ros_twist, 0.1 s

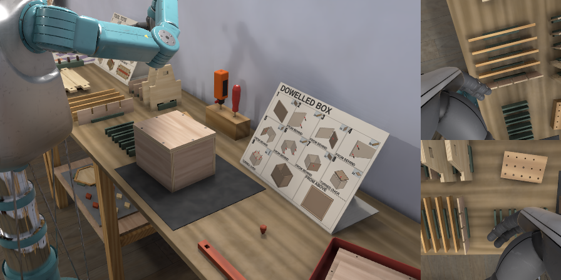R 529 -133 333, -15 91 -38, 6 -37 -93, 68, tips 15 5 124, 21 89 125, 4 88 125. L 515 132 331, -4 -93 -37, -2 -37 93, 96, tips 16 13 123, 21 -104 125, 4 -106 126. Base. Camera -749 -918 739, 82 31 -48, 36 -93 1

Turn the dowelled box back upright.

right_twist: {linear: {x: 0.000, y: 0.000, z: 0.000}, angular: {x: 0.00, y: 0.00, z: 0.00}}
right_gripper: {position: 0.068}
right_thumb: {thumb_x: 0.000, thumb_y: 0.000, thumb_z: 0.000}
right_index: {index_x: 0.000, index_y: 0.000, index_z: 0.000}
right_middle: {middle_x: 0.000, middle_y: 0.000, middle_z: 0.000}
left_twist: {linear: {x: 0.000, y: 0.000, z: 0.000}, angular: {x: 0.00, y: 0.00, z: 0.00}}
left_gripper: {position: 0.096}
left_thumb: {thumb_x: 0.000, thumb_y: 0.000, thumb_z: 0.000}
left_index: {index_x: 0.000, index_y: 0.000, index_z: 0.000}
left_middle: {middle_x: 0.000, middle_y: 0.000, middle_z: 0.000}
cmd_vel: {linear: {x: -0.115, y: -0.154}, angular: {z: -0.58}}
